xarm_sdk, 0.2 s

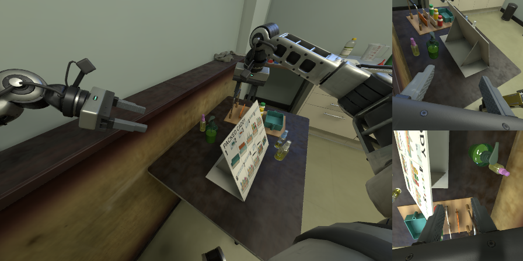R 532 -372 277, 19 -4 -98, 61 78 9, 44. L 452 21 312, 1 -85 -52, -100 1 -5, 75. Base. Head -19 41. Camera 120 -28 528, 71 -25 -66, -33 -95 0
right.set_servo_cartesian([531.7, -371.8, 276.6, 174.9, 10.3, 141.0])
right.set_gripper_position(339)
left.set_servo_cartesian([452.0, 20.9, 311.8, -174.7, -58.4, -95.3])
left.set_gripper_position(577)
base.move(0.0, 0.0, 0.0)
head.move(-19.0, 41.3)

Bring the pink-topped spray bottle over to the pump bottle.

right.set_servo_cartesian([566.8, -336.3, 276.5, 175.3, 12.5, 146.1])
left.set_servo_cartesian([452.0, 21.2, 311.7, -174.7, -58.5, -95.3])
base.move(-0.1, 0.0, 0.0)
